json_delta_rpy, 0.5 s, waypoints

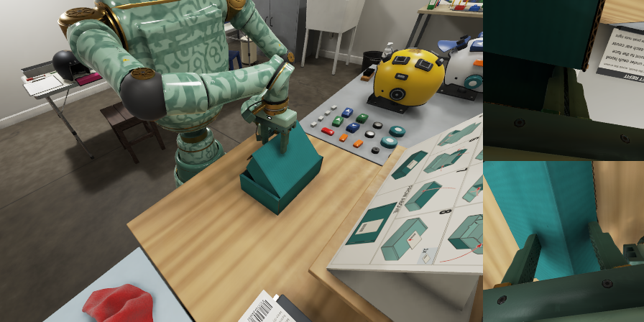R 463 -2 161, 2 0 -100, -100 1 -2, 58. L 453 122 101, 99 -4 -16, 5 100 3, 2. Base. Camera 769 -422 591, -53 49 -69, 72 69 -7

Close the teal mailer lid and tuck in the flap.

{"right": {"position": {"x": 10.3, "y": -1.1, "z": -7.5}, "rotation": {"roll": 0.0, "pitch": -15.2, "yaw": -0.2}, "grip": 0.33}, "left": {"position": {"x": 0.1, "y": -0.2, "z": 0.7}, "rotation": {"roll": -0.2, "pitch": 0.1, "yaw": -0.1}, "grip": 0.00}, "base": {"forward": 0.1, "left": 0.0, "turn_left": 0.0}}
